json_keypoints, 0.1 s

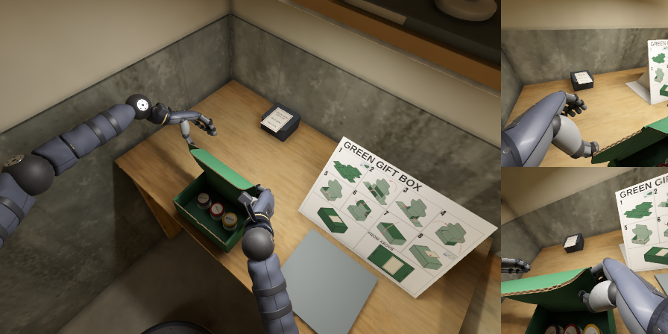R 602 -59 1007, 34 74 -59, 88 -47 -8, 3, tips 14 42 122, 21 58 124, 4 62 124, -12 66 121, -27 65 109. L 726 147 1009, -13 -58 -80, -96 29 -5, 66, tips 15 -7 124, 21 -87 125, 4 -87 125, -13 -88 122, -27 -89 109. Base. Camera 242 -206 1714, 53 20 -83, 40 -92 3
{"right": {"points": [561.4, -147.8, 1077.8, 591.8, -54.0, 1008.4, 612.1, -64.9, 1006.5], "thumb": [13.6, 41.9, 122.2], "index": [21.1, 57.9, 124.2], "middle": [4.0, 62.0, 123.7], "ring": [-12.1, 65.8, 121.0], "little": [-27.1, 65.4, 108.8]}, "left": {"points": [741.7, 217.4, 1105.2, 684.8, 159.7, 1006.8, 766.8, 135.0, 1011.2], "thumb": [14.6, -6.6, 124.4], "index": [21.2, -87.3, 125.5], "middle": [4.1, -87.2, 125.5], "ring": [-12.9, -87.8, 121.8], "little": [-27.1, -88.5, 109.4]}, "base": [0.0, 0.0, 0.000]}

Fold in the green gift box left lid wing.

{"right": {"points": [561.4, -147.5, 1076.5, 593.1, -54.8, 1006.5, 610.6, -64.3, 1004.8], "thumb": [14.6, 59.3, 114.8], "index": [20.2, 48.0, 120.1], "middle": [4.3, 54.2, 120.0], "ring": [-11.9, 60.2, 119.0], "little": [-26.3, 65.1, 108.9]}, "left": {"points": [739.7, 218.2, 1105.0, 682.8, 160.6, 1006.5, 765.0, 135.8, 1011.1], "thumb": [14.6, -6.4, 124.4], "index": [21.2, -87.4, 125.5], "middle": [4.2, -87.3, 125.5], "ring": [-12.8, -88.0, 121.8], "little": [-27.4, -89.7, 109.6]}}
